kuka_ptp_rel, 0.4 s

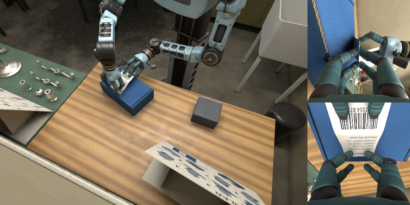R joints 46 7 -57 73 38 -93 -41, 501 -20 106, 6 0 -100, -2 100 0, 23, tips 19 -20 131, 19 20 131, -19 20 131, -19 -20 131. L joints 4 11 -74 93 -72 -74 -87, 404 -22 121, 98 2 -21, 21 1 98, 0, tips 19 6 130, 19 -5 130, -19 -5 130, -19 6 130. Torso joints 791. Base. Camera 757 475 776, -40 -36 -84, -67 74 0

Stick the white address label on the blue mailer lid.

R: PTP_REL {A1 -0.57, A2 -0.32, A3 -0.42, A4 -1.30, A5 -0.45, A6 1.43, A7 -0.28}
R: GRIP(23.7)
L: PTP_REL {A1 0.01, A2 -0.10, A3 0.00, A4 -0.35, A5 -0.05, A6 0.08, A7 0.24}
